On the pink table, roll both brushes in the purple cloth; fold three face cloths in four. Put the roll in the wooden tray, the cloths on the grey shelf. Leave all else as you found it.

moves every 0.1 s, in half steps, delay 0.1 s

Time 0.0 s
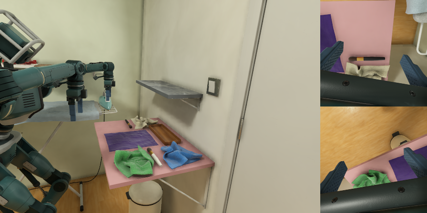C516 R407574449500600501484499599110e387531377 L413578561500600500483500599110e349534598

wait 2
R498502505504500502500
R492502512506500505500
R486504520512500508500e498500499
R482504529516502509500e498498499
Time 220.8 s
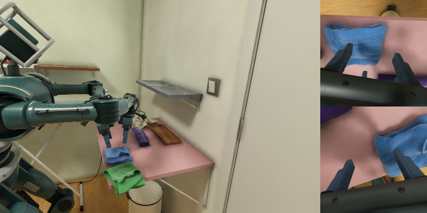C516 R458610474489599501510502401075e455550399 L441611462522597512483492598074e402554527

R508486510499530493496e497478507 L491488535503524503497
R508488510501532494500e498480505 L491488540505524504500
R508488510501530494497 L490490542505524504496
R508490510499530493500 L490492542505524504500
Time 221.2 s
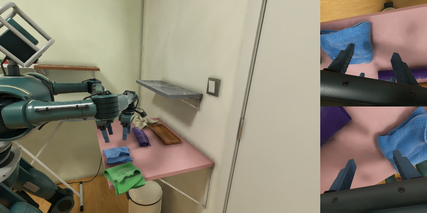C516 R459607476494600502487502401068e454546400 L439608470521597510501489599067e397552534

R510492511499530493496 L489492543503524503497
R508494510501530494500 L489492543503524503500
R508494510501530492496 L491494544505524504497
R507494510501530492500 L493496541505524504500
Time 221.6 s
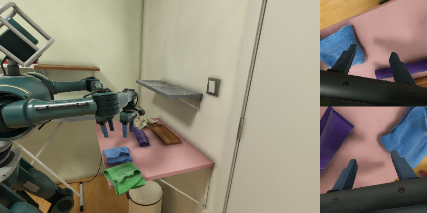C516 R461605478500600503465502406061e454545402 L436606479520598508520488597061e391552542

R507494508501530494497 L493494541505524504497
R506496507502532495500 L495494541505524502500
R505496509504530495500 L497494540505526502497
R505496509504530495500e497488503 L500494539505526502500
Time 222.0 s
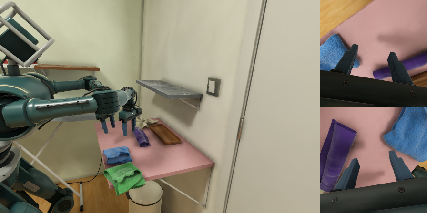C516 R463604480505600503444506417057e454543403 L435605488519598508538485591055e386551549

R505496509506530496495 L503494541506526501500
R505496509508530497500 L507494543508526501500
R506496507508530497500 L510494546508526501495
R504498506506530496500 L512496547506526501500
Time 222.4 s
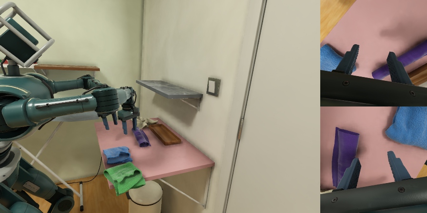C516 R464603482509599507427511432052e453542403 L436603497520598509555481581051e380550553

R503498508506530496495 L514496546506526501497
R503496508506530496500 L518496548506526501500e482488511
R504496506506530496497 L522496549508526501500e481492513
R504498506508530497500 L523494552508528501500e481498513
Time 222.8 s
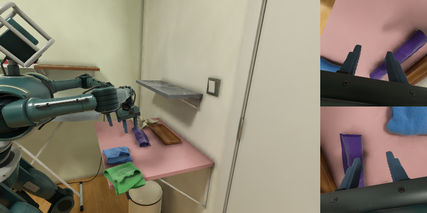C516 R465602483514599508414516451044e453541404 L439603507521597509570478568047e376549556

R504498506508530497500 L523496552506528501495e482500511
R504498506507530494500 L525496551506526501500
R503498508507530494495e497490507 L527498552508526501500
R503498508506530496500 L527498552506526501500
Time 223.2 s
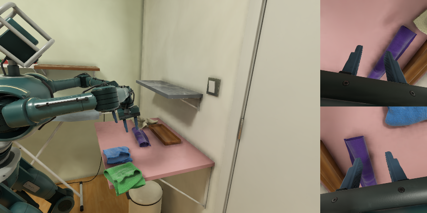C516 R465602485519598510406521473040e453540405 L445602519522597510583476551042e373549558

R502498505506528496500 L527500552506526501496
R501500503505524498500 L522500543506522501500
R501500503505518498500 L517498530504516500500
L510498516
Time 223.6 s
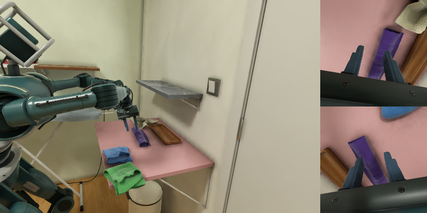C516 R466601486523597510403524493039e452539406 L450601529523597510591475534038e372549559

R500500500500502500500
hold
hold
hold
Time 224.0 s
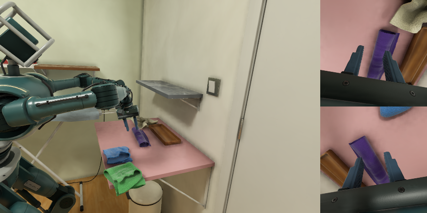C516 R466601486524597510403524496039e452539406 L451601530523597510591475533038e372549559

hold
B501502500
B502507500
B503512500
B505517500
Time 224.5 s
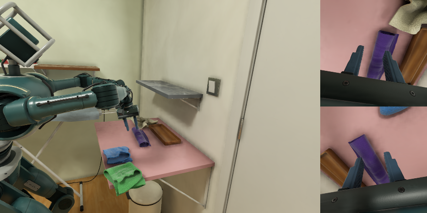C516 R465601489524597510403524495039e452539408 L450601532523597510591475533038e371549562

B506522500
B507526500
B508529500
B509532500
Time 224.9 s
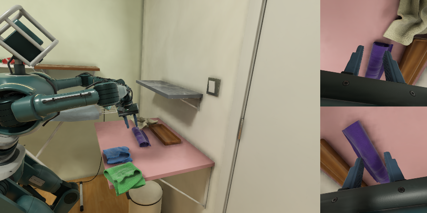C516 R464601500524597510403524495039e450539420 L449601544523597510591475533038e370549573

B509534499
B510535499
B510536500
B510537500
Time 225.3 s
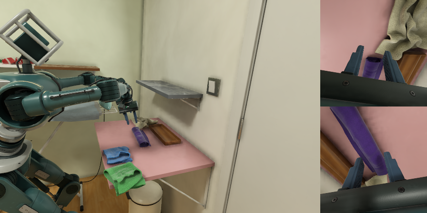C516 R462601515524597510403524496039e448539435 L447601559523597510591475533038e368549588

B510537500
B510536500
B509534500
B509531500
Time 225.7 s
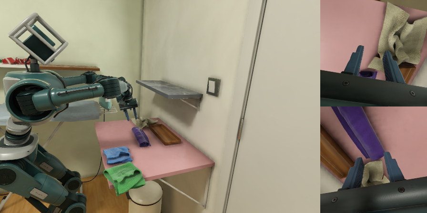C516 R459602531524597510403524496039e445539451 L444601575523597510591475533038e365549605

B508528500
B507524500
B505520499
B504516499
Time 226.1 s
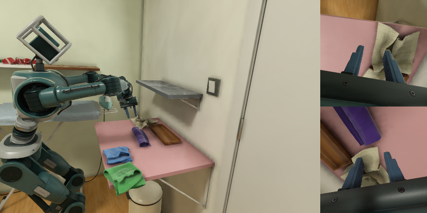C516 R458601542524597510403524496039e444539462 L443601586523597510591475533038e364549616

B503511500
B502506501
hold
hold
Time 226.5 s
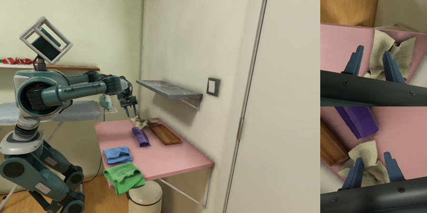C516 R457601546524597510403524496039e443539466 L442601590523597510591475533038e363549619

R505510502498500504500 L505510502499500502500
R511522505498502505500 L510524507498500505500
R518536508496502509500 L517540512495500511500
R521542512496502514500 L523546513494502513500
